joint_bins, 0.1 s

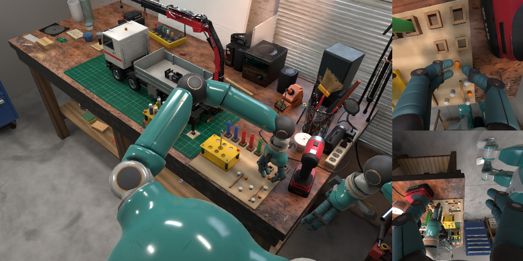R joints 117 100 -61 134 124 -78 -108, 360 -191 989, 4 33 -94, -99 12 0, 110, tips 0 -64 146, 12 63 147, -12 63 147. L joints 137 40 -103 93 -68 70 -35, 497 -1 853, 0 1 -100, -33 -94 -1, 16, tips 0 17 145, 12 -16 147, -12 -16 147. Torso joints 366. Base. Camera -227 -184 1735, 60 41 -69, 57 -82 0

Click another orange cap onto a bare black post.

128 128 128 128 128 128 128 222 128 128 128 128 128 128 128 128 128 127 128 128 128 127 127 128 33 128 128 128 128 128 128 128 128 128 128 128 128 128
